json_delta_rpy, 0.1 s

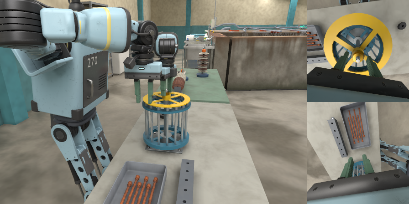R 392 -308 341, 0 0 -100, -100 -2 0, 28. L 421 2 275, 0 0 -100, 32 95 0, 54. Base. Camera 560 -950 571, -20 92 -34, 98 20 -1

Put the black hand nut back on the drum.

{"left": {"position": {"x": -1.3, "y": 5.5, "z": 13.5}}}
